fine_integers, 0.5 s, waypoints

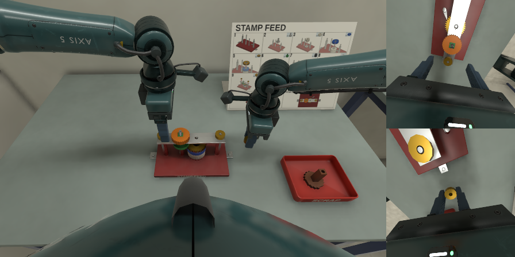R 430 -163 79, 0 0 -100, 99 -13 0, 26. L 419 67 160, 0 0 -100, -100 -1 0, 79. Base. Head 0 50. Camera 107 -1 512, 64 0 -77, 0 -100 0
42990,-16285,7905,23567,20744,66,2619,41904,6696,15964,-22364,22040,80,7924,0,0,0,0,8710

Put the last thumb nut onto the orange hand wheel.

42852,-8622,15472,10677,29520,-43,1633,39792,19551,21012,-22380,22045,-64,10465,18,-17,-3,-94,8632
